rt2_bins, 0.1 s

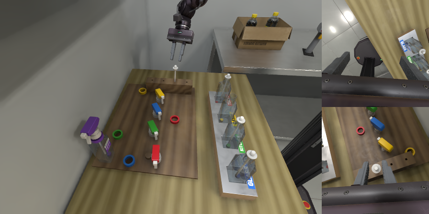R 172 -698 199, 54 20 -82, 35 -94 0, 28. L 441 -51 326, 0 0 -100, 0 -100 0, 110. Base. Camera 723 -284 562, -52 -49 -70, -67 74 -2

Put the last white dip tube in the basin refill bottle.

0 128 128 127 128 128 128 191 128 128 128 128 128 128 0 128 128 128
